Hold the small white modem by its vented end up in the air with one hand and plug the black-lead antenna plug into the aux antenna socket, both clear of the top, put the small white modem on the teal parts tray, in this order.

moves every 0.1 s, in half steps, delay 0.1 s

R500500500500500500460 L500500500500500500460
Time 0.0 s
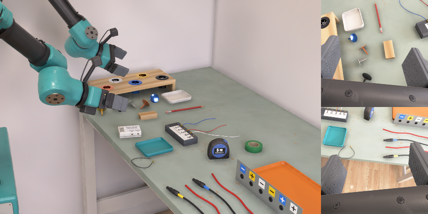C525 R474659598578544545560472425094 L471676727583547529514533407094

R500504500498496504460 L506506483506512505460
R500508500494492508460 L516514459516532512460
R501510498489488513460 L527520433527552518460
R501512498486484515460 L533524416536566522460
R499516497487480518460 L536530404542576523460
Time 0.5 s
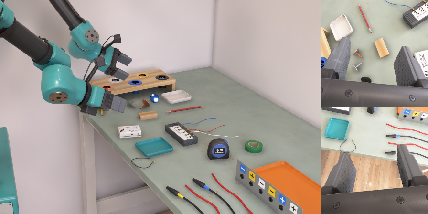C525 R474661598569554548568473432054 L477680714583555509477550416057

R501516498488480519460 L535532403543580521467
R502516496490482520466 L535530401545582518500
R501516498494484521500 L535530401547582514500
R498516499503490526500 L534530405546582511500
R501516498512498530500 L533528407544582511500
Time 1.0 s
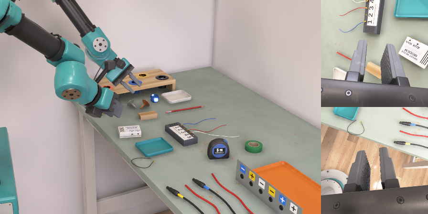C525 R474665597551568553581482445013 L485688691570569480428565474024

R501514498520506532500 L532528409543580508500
R501512498524512532500 L532528409542580505500
R502508501526518529500 L531528410541580503500
R504506502528520525500 L529526414541580503500
R503508499531520524500 L528528416541580503500
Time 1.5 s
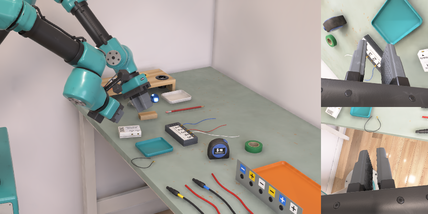C525 R474668597538567564574520436011 L495697664541586468440551562024

R503508499532522525500 L530528417540580500500
R503506499532522525500 L532532418540580500500
R504506500533522523500 L529536423541580503500
R504506500536524522500 L527548433539576506500
R503506499535524520500 L520558450536566509500
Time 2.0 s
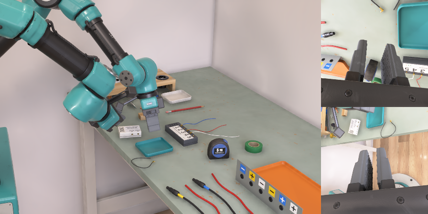C525 R475670597539554575551555434011 L503707643517597481503518598024

R505506498530522515500 L511570470531554513500
R505504498523518512500 L502576487524542514500
R501502498514510507500 L500568500517528511500
L499552502512518508500
R500500500 L499530502508510506500
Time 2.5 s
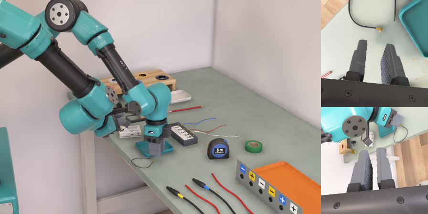C525 R476671597545544578537570439011 L504723639503600497536501593024

R500500500500500500500 L499512502
R500500500 L500502500500502500500
L500500500
hold
L500500500500498500487
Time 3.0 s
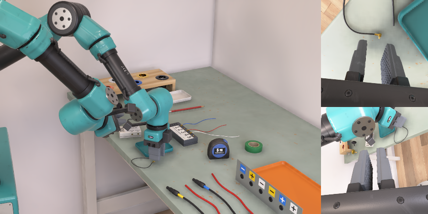C525 R476671597545543578537570439011 L504726640501600499540500592024

L505508503500496500500
L516522504500494500500
L516528504500494500500
L508522502
L502516501
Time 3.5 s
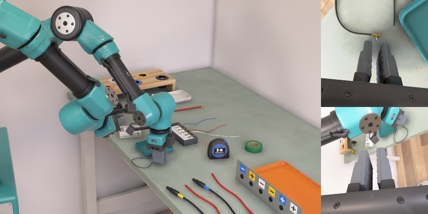C525 R476671597545544578537570439011 L506730640501600500536500593011

L501514498
L501510498
hold
L500502500
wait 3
L500500500500500500489
hold
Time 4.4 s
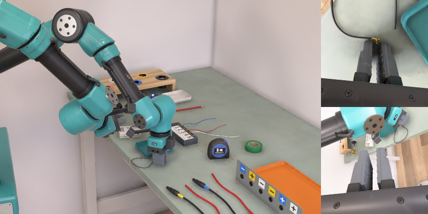C525 R476671597545544578537570439011 L506732640501600500536500593011

hold
hold
hold
hold
L500484500499498497500
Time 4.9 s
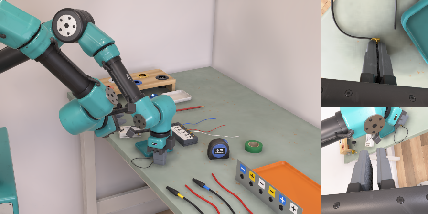C525 R476671597545544578537570439011 L506732640501600500536500593001

L500466500497498496500
L500452500498498495500
R500502504502500501500 L500444500496496494500
R502508528506500505500 L497438505494490495500
R502518555513498511500 L494436513489482495500
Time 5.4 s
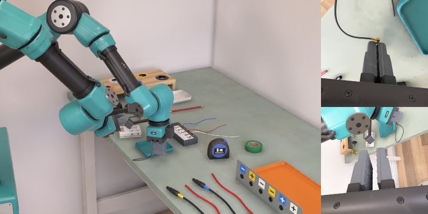C525 R476671599544543579536572441011 L506719641506600497532501595001

R504526578517498515500 L488434523484468496500
R507530590521498517500 L483434534480456499500
R507532599521498517500 L478432545474446503500
R507530595518498518500 L475434550470440503500
R508530593517500515500 L472436556469434505500
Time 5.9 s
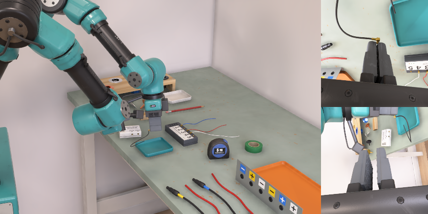C525 R478679621538536586526585453011 L502703649511598482495518598001

R510530588513500513500 L474438552468436506500
R513526582511500510500 L480448544472448506500
R516520575510500507500 L486462533480462504500
R523518565507498504500 L492480516490480502500
R525516557505496498500
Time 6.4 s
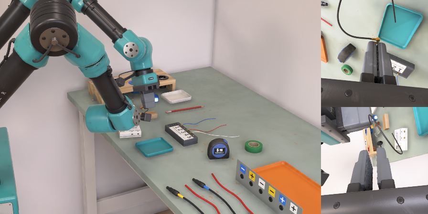C525 R482686645534530589517592463011 L496689661521592467450539578001

R523512545 L500502500499500502500
R515508532503500499500
R507502517 L500500500
hold
hold
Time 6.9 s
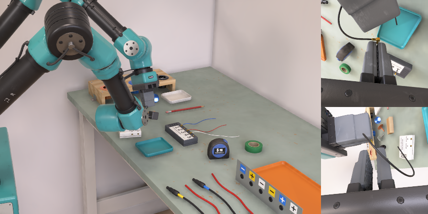C525 R486688652533527590518592465011 L496689661520592467450539577001

hold
hold
hold
R503500504492498494500
R504500506485498490500
R504500506481500488500
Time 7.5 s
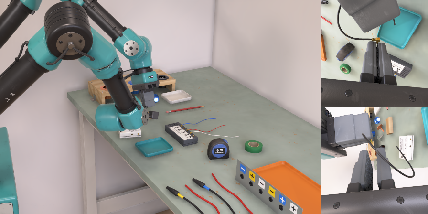C525 R486688653533530589521590462011 L496689661520592467450539577001

R504500506483500489500
R505500512487498494500
R507504512495500497500
R505504512
R505502507
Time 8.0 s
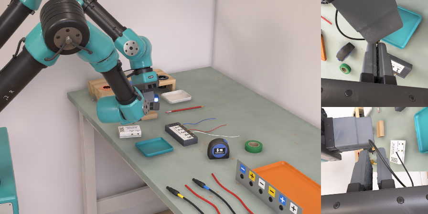C525 R487688655535537586527584453011 L496689661520592467450539577001

hold
hold
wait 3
R499502502
R498502504
hold
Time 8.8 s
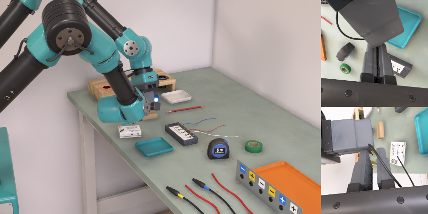C525 R488689656535537586527584453011 L496689661520592467450539577001

hold
hold
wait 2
R500500500500500500489
hold
hold
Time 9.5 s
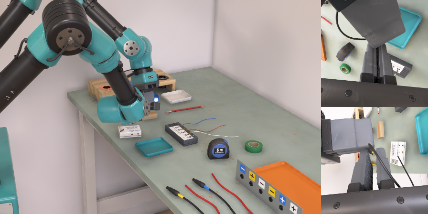C525 R488689656535537586527584453005 L496689661520592467450539577001

hold
hold
hold
hold
hold
L500500500500500500512
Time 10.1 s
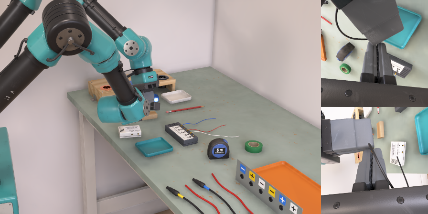C525 R488689656535537586527584453001 L496689661520592467450539577001

hold
hold
hold
hold
hold
L503484508500500496500
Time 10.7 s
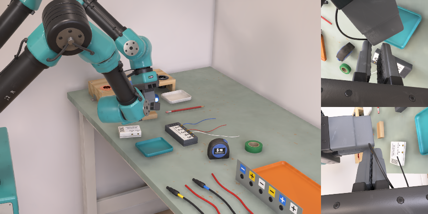C525 R488689656535537586527584453001 L496689661520592467450539577013

R499500497 L505466518502502492500
R496496489501498498500 L506452528504504488500
R492492480499498497500 L505448534508510484500
R489488472497496496500 L497458541521530479500
R487484467498496495500 L489478541536552478540
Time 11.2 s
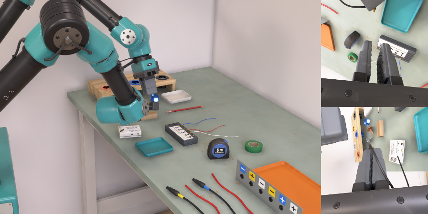C525 R486687652534537586529583453001 L497678669528592471465538586013

R490484466496492489500 L483498534544566479540
R492484471495484482500 L477512529546574483540
R501488485494474477500 L477524524545574486540
R511490501494468472500 L475526523543574490540
R520496514491466469500 L476526522542574492534
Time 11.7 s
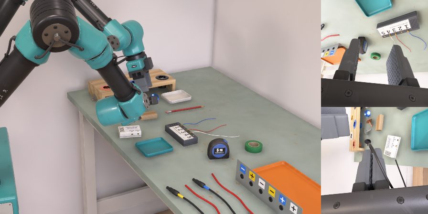C525 R486683647525536590552574457001 L492681676529595490532500595051

R522500520491464469500 L477526520541576494500
R524500523489462468500 L477528520540576495500
R524502523487462467500 L477528520538576499500
R523502525487462467500 L476526522538576501500
R526504524486464469500 L476526522536578500500
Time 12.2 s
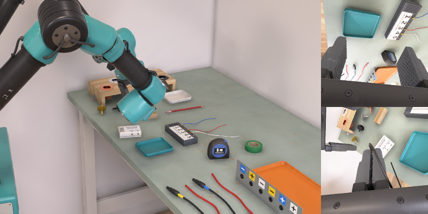C525 R491684652505540592581552473001 L486688681530595503582473550076

R526502524485464468500 L477526520533578501500
R526504524483464467500 L475528519534578503500
R524504523482464469500 L475528519532578503500
R525504521482464469500 L477528520532578503500
R527504522482466469500 L477532520531578504500
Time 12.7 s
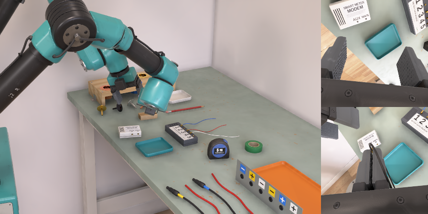C525 R498685658488554583597523499001 L479695686533594509592471473076

R526504520481468471500 L476536517530580506500
R521504517485474477500 L479544516527578509500
R516502512488482483500 L482554513524578510500
R508502506493492492500 L489566508520570510500
L494570504517558511500
